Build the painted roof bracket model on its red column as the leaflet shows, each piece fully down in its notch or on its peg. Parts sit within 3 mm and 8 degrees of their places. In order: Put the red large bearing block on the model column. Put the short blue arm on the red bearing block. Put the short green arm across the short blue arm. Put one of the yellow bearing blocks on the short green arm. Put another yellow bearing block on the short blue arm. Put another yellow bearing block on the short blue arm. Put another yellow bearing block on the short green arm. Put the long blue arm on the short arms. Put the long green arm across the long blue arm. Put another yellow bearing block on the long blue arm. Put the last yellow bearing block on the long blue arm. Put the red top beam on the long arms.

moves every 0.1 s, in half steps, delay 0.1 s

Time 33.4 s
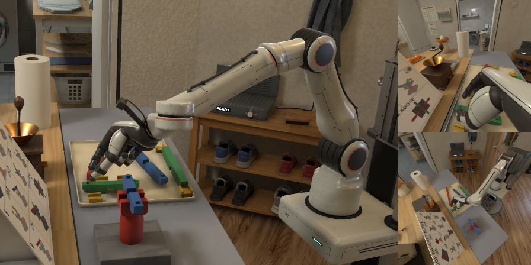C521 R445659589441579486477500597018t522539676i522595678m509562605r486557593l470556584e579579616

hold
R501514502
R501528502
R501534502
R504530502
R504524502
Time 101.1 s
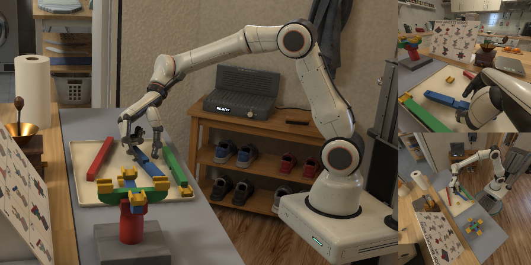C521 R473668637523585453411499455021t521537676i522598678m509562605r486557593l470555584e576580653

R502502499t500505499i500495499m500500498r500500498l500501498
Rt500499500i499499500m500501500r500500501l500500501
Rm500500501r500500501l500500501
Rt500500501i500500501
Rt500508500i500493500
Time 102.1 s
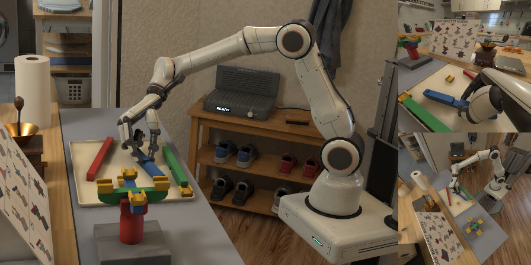C521 R473669637523585453411499455005t521547677i523586679m509562606r486557594l469556585e576580653

Rt502522492i503479491r500500496
Rm500500495r500500496l501501496
Ri503479493m500500495r500500496l501501496
Rr500500496
Rm500500496r500501496l500501497
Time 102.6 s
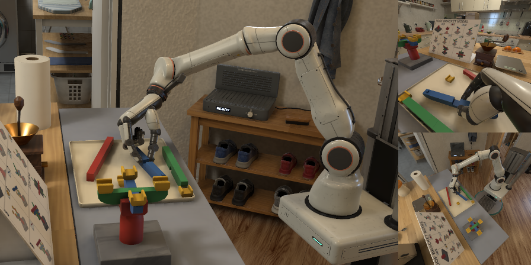C521 R473669637523585453411499455002t521549676i522584678m509562598r486557587l470557578e576580653

Rm500500496r500501496l500501497
R503496500
R503482500m500500496r500501496l500501497
R501464502m500500496l500501497
R502438499
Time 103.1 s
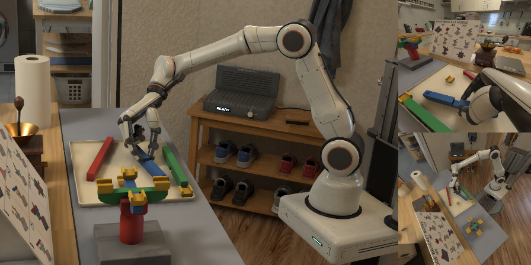C521 R473666637523585453411499455003t521549676i522584678m510562592r486559582l469558574e577579652

R502418493m500501497r499502498l500501498
R501406473
R501410455
R502416432499502498500
R503430421499504498500
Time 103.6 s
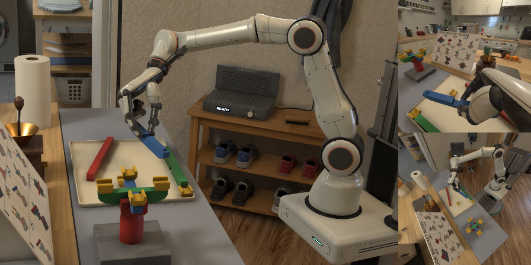C521 R473643628523585453410500456003t521549676i522584678m510563589r486560580l469559572e584575647

R502440411497506500500
R501448406498506501500
R502452401497506500500
R504458401497508500500
R504464401497508500500
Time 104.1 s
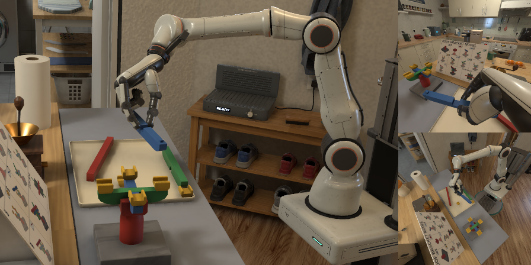C521 R473631604521585451408500460003t521549676i522584678m510563589r486560580l469559572e590572641

R503466400498508501500
R502470398498508501500
R503474397498508501500
R502476395497508500500
R504478394496508501500
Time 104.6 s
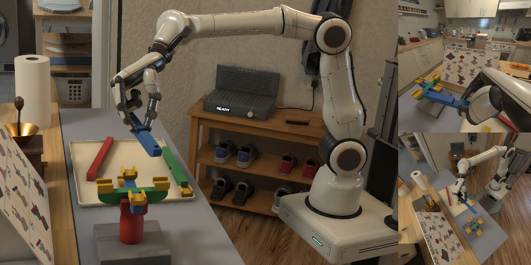C521 R474622573518584449405501467003t521549676i522584678m510563589r486560580l469559572e594571634

R502482395497508503500
R502484395498508501500
R502488395498508501500
R503494397498508501500
R501498404496508501500
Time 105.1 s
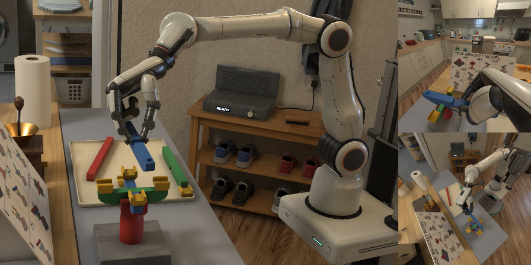C521 R474619547515584447404501473003t521549676i522585678m510563589r486560580l469559572e592572629

R502506416
R501516446498504501500
R500522476
R500518494
R501512502
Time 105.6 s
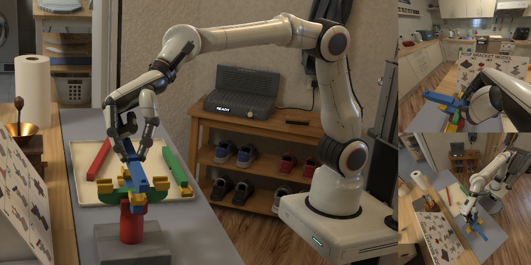C521 R474622531513583446403500477003t521549676i522585678m510563589r486560580l469559572e589573623

R501504504498500501500
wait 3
R501498502
hold
R501498504
hold
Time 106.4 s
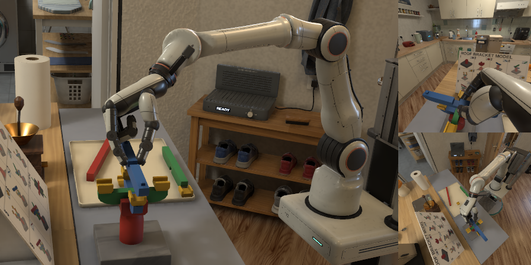C521 R474624531513583445403500477003t521549676i522585678m510563589r486560580l469559572e589573624

hold
hold
R504506502501502502500
R505512503501502504500
R504512502
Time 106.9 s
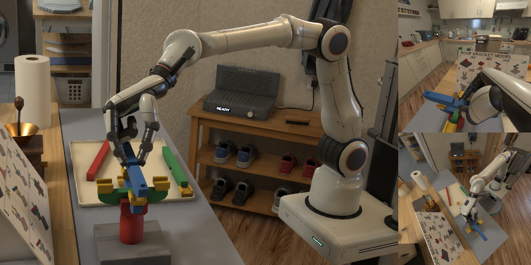C521 R474625531512583446403499477003t521549676i522585678m510563589r486560580l469559572e590573624

R501508502
R501508502
R503510503
R501510504
R500508503500498500500
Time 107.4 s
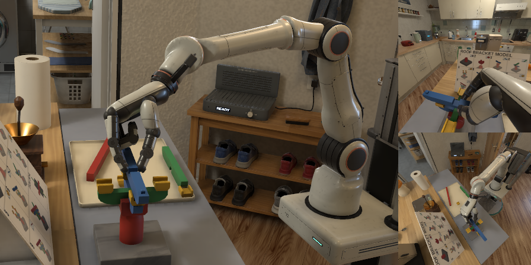C521 R474628531511583446403498477003t521549676i522585678m510563589r486560580l469559572e591573624

R500504503
hold
hold
hold
Rt502510497i502489497
Rt499500500i500499500
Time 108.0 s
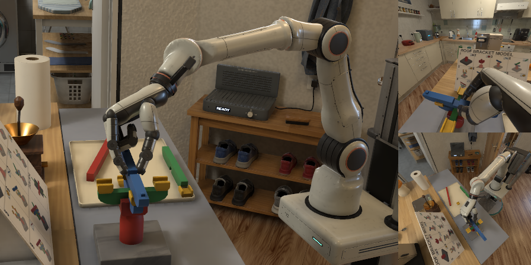C521 R474629531512583446403498476003t521549676i522585678m510563589r486560580l469559572e590573624

Rt500499500i500501500
Rt500498500i500501500
Ri500502500
Rt500498500i499502500
Rt500492500i499509499m500501504r500499502l501498504
R501496502t500490500m500499506r500497509l500498504
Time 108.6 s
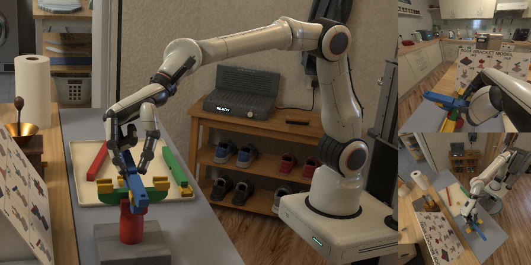C521 R474629531512583446403498476008t521546676i522588678m510563589r486560580l469559572e590573624

R501482502i500507500m499499511l501497508
R503464503m499499509r500499505l500499505
R505442512m499501506r500500503l501500505
R507432526m500500503r500500503l501500502
R510444557m500500503l501500502
